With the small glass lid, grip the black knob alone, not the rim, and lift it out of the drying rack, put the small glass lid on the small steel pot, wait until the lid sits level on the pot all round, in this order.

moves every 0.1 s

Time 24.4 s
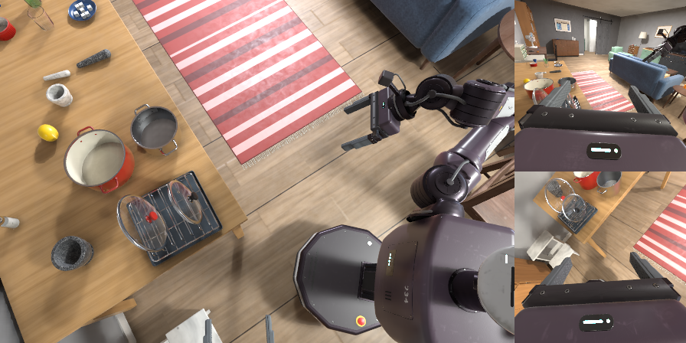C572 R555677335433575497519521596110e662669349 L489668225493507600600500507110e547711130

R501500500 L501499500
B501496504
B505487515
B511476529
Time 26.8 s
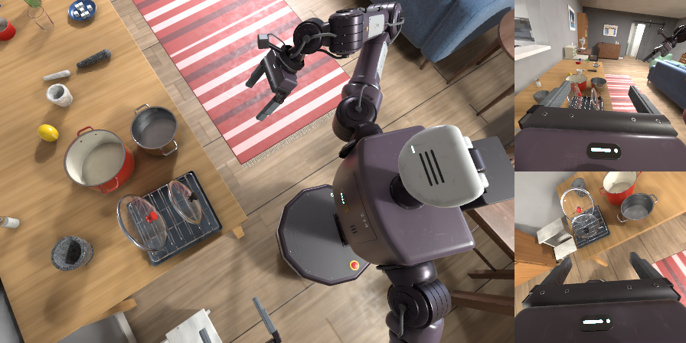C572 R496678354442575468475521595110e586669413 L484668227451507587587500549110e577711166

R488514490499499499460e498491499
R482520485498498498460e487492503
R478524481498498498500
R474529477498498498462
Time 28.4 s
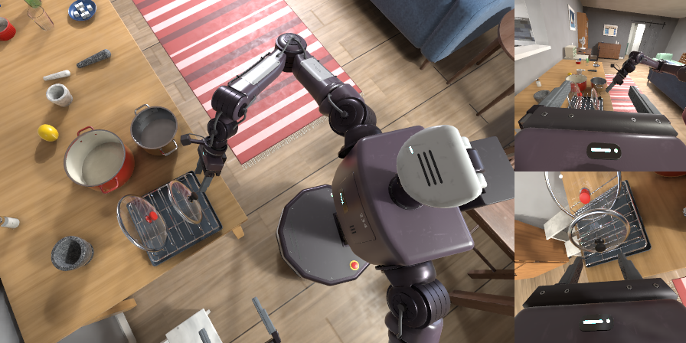C572 R453730313460578451469539587066e524692405 L484668227451507587587500549110e577711166

R494512492
R496507495500500500500
R498504497
R499502499
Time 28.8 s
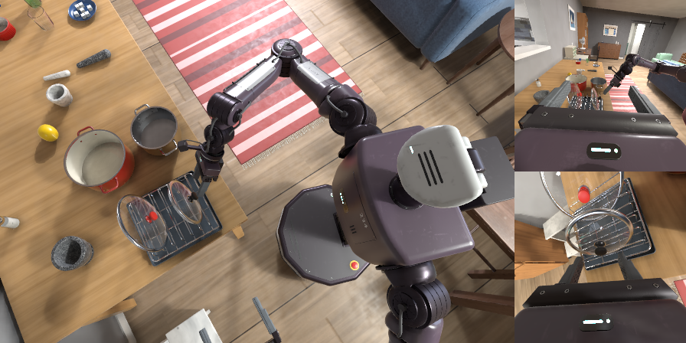C572 R451734311461578451469539587066e521695403 L484668227451507587587500549110e577711166

hold
R501500500
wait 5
R502498501
hold
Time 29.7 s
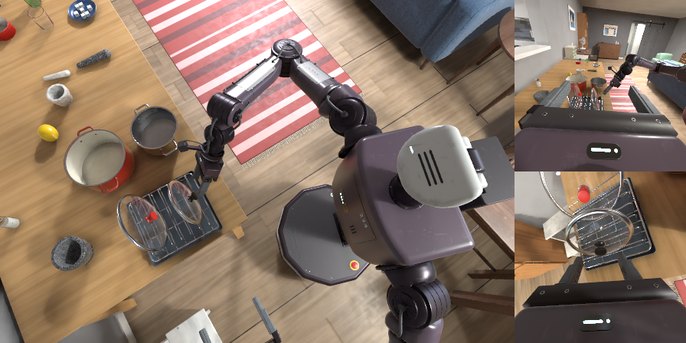C572 R451734311461578451469539587066e521695403 L484668227451507587587500549110e577711166

hold
hold
R499505497
R497511493
R495516490
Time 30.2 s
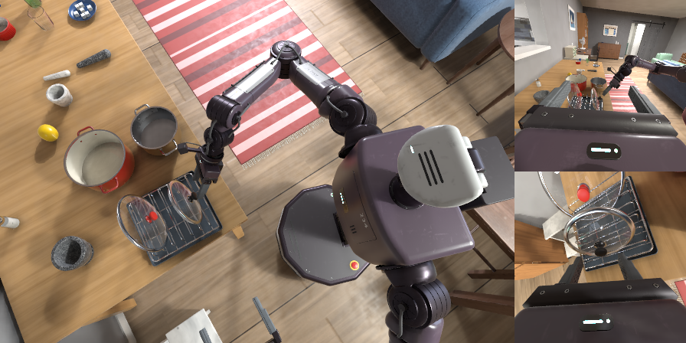C572 R450737309461578451469539587066e520696402 L484668227451507587587500549110e577711166

R493518489
R493516490
R494513492
R496510494
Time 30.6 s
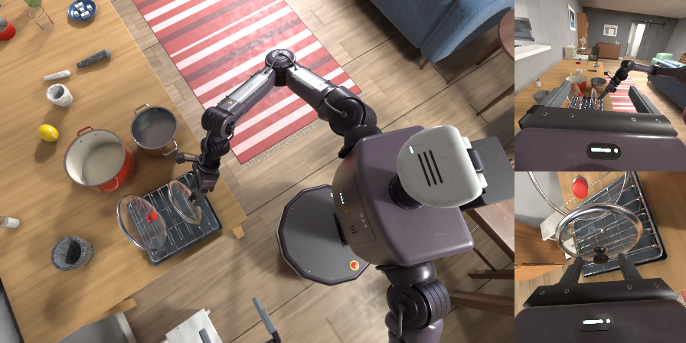C572 R446744304461578451469539587066e517701398 L484668227451507587587500549110e577711166

R498506496
hold
R501500500
R501500501500500500460
R501500501500500500460
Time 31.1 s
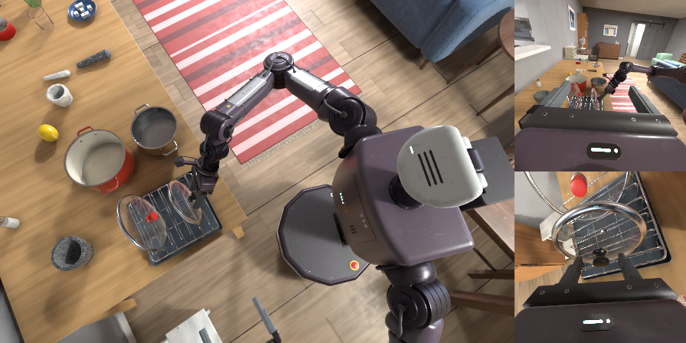C572 R446746303461578451469539587066e517702397 L484668227451507587587500549110e577711166

R501499500500500500460
hold
R501499500500500500460
R501499501500500500460
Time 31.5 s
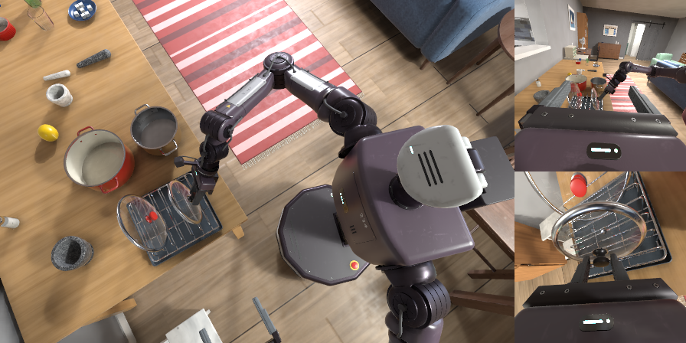C572 R446746303461578451469539587030e516702397 L484668227451507587587500549110e577711166

R501499501500500500469
hold
R501499500
hold
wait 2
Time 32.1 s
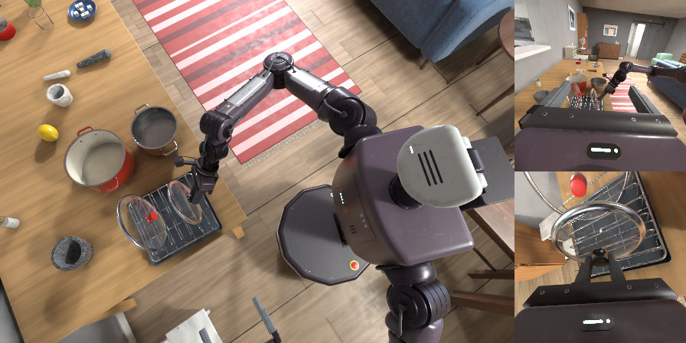C572 R446746303461578451469539587029e516702397 L484668227451507587587500549110e577711166

R499493499
R497486498
R494476497
R492469496
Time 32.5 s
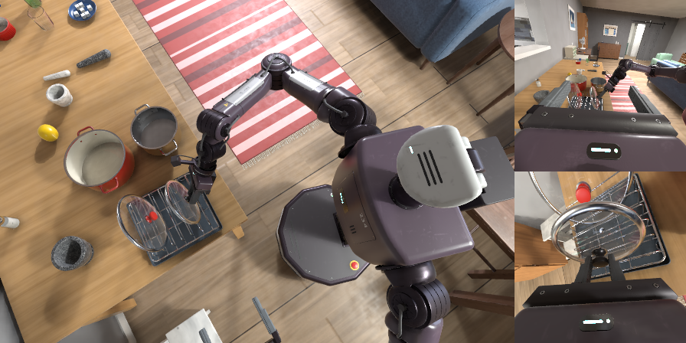C572 R444741302461578451469539587029e514701395 L484668227451507587587500549110e577711166

R489462497498503500500
R487461499496506498500
R489470504494510497500
R490481509492513496500
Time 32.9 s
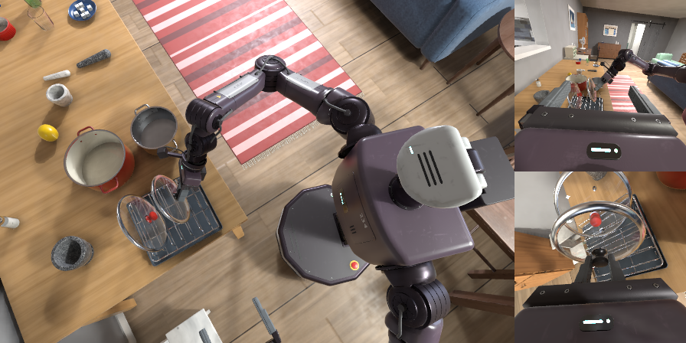C572 R439727302460577450476543587029e509697392 L484668227451507587587500549110e577711166

R492488513491515495500
R492490514491515494500
R493493514492515494500
R493494514492515495500
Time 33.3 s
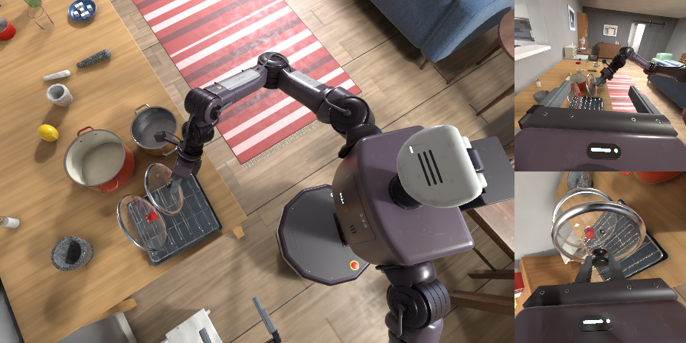C572 R435722307455574450500555583029e511697394 L484668227451507587587500549110e577711166

R493494514492515495500
R493494515492514495500
R493495515491514495500
R493497515491515495500
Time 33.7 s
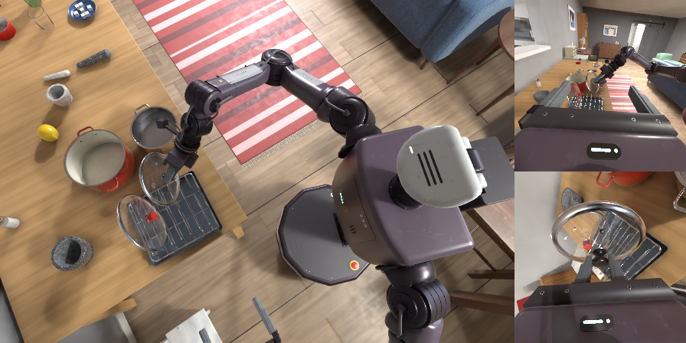C572 R431720313451573452523564573029e514697396 L484668227451507587587500549110e577711166

R493497516492515494500
R494497516492515494500
R494497516492515495500
R494497516492515495500
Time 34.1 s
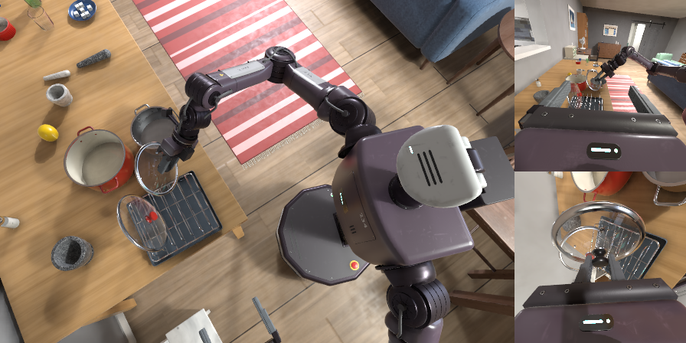C572 R427720321446571455547570554029e516696399 L484668227451507587587500549110e577711166

R494498515492515495500
R493498515492515495500
R494498516492514494500
R494498516491514494500
